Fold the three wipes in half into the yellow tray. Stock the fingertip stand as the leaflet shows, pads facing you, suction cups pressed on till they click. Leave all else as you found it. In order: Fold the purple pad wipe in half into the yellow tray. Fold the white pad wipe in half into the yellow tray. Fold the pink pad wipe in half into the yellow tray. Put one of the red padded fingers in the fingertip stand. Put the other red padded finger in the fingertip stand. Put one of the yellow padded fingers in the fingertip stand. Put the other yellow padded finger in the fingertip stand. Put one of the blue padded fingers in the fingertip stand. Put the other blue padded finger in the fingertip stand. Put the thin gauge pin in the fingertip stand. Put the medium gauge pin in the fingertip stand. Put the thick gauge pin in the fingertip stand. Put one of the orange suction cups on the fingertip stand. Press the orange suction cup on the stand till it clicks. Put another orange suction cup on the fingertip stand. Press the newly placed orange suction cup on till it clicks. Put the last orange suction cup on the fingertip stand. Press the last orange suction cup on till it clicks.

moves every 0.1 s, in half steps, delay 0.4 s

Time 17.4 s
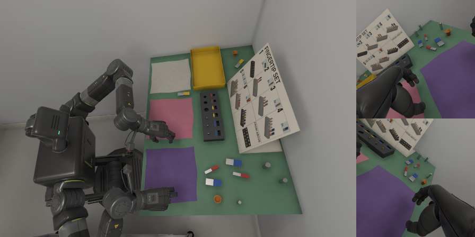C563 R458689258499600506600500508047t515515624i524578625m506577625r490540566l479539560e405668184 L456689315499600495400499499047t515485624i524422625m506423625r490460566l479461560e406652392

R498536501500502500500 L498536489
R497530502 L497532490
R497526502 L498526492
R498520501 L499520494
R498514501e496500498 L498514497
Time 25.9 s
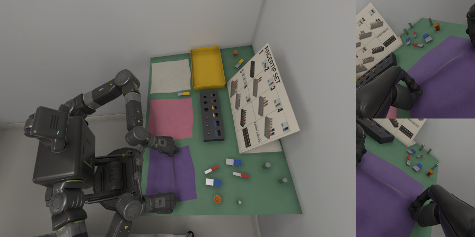C563 R460709256502600507600498505000t513540624i524547625m506559625r490540566l479539560e400675181 L459710305502600493400502502000t513455620i523457623m506443622r490459558l479460552e412662386

R497490502t503472499i500521501m500523500 L497482502t506478488r500498499
R497486502t502470497i499521500m500526498 L497480502
R498486501t499485500i499517500m500515500 L499480503
R498488501t498497501m500505501 L499482503
R499488503t499504502m500498502 L498484501
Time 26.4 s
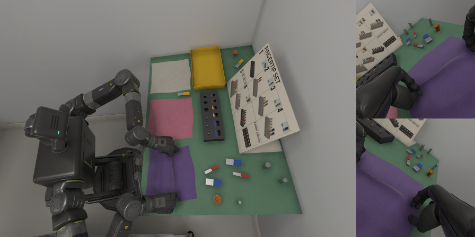C563 R460709256501600507600498505027t516525624i525565626m507569625r490540566l479539560e400675181 L459708305501600493400501502000t512454620i522458623m505443623r490458556l478458551e412662386

R499488503t499503501 L498486501
Rm500499500
hold
hold
hold
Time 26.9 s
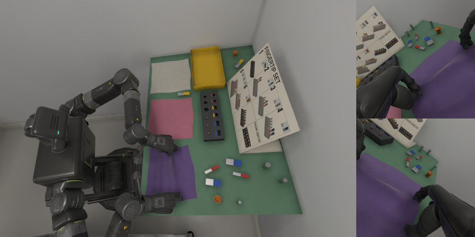C563 R460707256501600507600498505063t516507624i524585626m507586626r490540566l479539560e401674181 L459705305501600493400502502000t512454620i522458623m505443623r490457556l478458551e411660386

R498502504
R500506507
R500510512 L497498502
R500512512
R501514509
R499516505
R498516504
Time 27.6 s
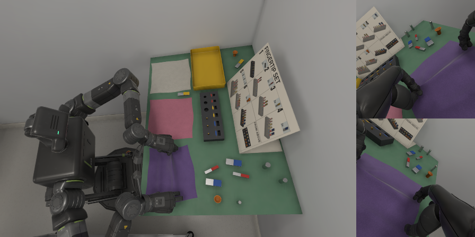C563 R460707257501600507600498505063t515508625i524585626m507586625r490540566l479539560e401674181 L459704305502600493400502502000t512454620i522458623m505443623r490457556l478458551e411660386

R497516502t500502500m500499500 L498498501
Rt501507500i500498500m500496500r500500498l500501498
R498512501t501508500r500500497l501500497
R498510501t501507500r500500497l501500497
R498508501t501506500r500500497l500500497
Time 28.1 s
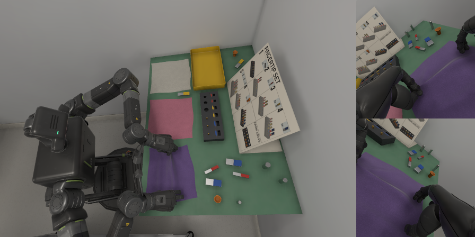C563 R461709258502600507600498505063t515507624i524585626m506586625r490540566l479539560e402675182 L459704305502600493400502502000t512454620i522458623m505443623r490457556l478458551e411660386

R497506502t501505500m500497500r500500497
R496504500t500504500i500501499m500498500r500501498l500501499
Rr500501500
Ri500501500r500501501l500500501
Rt500503500r500500502l500500502
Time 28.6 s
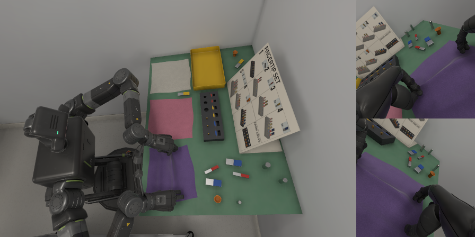C563 R461709258501600507600498505062t515507624i524583626m506585625r490540562l479539556e403675182 L459704305501600493400502502000t512454620i522458623m505443623r490457556l478458551e411660386

hold
Rr500500502
Rl501499501
Rt500502500
hold
Rr500500501l500500501
Rt501508500i500497500m500495500
Rt501521499i499491500m500489499r500500499l500501499
Rt503534494i499485498m500483497r500500497l500500497
Rt503540490i499483497m500481495l501500497
Rt503534489i499483496m500483496r500500497l501501498
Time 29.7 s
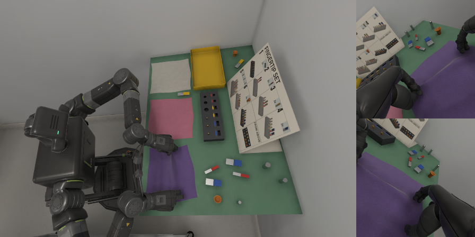C563 R461709258502600507600498505062t515507624i524584626m506585625r490541564l479539558e402675182 L459704305501600493400502502000t512454620i522458623m505443623r490457556l478458551e411660386

R498502501t502518493i499485496m499486497r499500497l501501498
Rt501509497i499487497m499489498l500500498
R497502502t501510497i499488498m500489498r500501497l500500498
R497504502t501512496i499487497m500489497l500500498
Rt501513495i499486496m500488496r500501498l500501498
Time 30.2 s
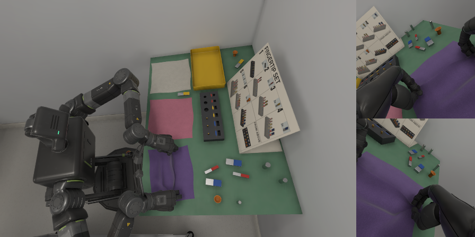C563 R461710258501600507600498505000t518548616i523564623m506562621r491541561l479540555e402675182 L459704305501600493400501502000t512454620i522458623m505443623r490457556l478458551e411660386

Rt500511495m499489496r499501498
R496508500t500507498i498489497m499491497l500501499
Rt499503500i498491498m500493498r500501499l500501499
R493506500t499499501i499494498m500495499r500501499
Rt498496502i499495499m500496500
Rt498494503i499496499m500498500
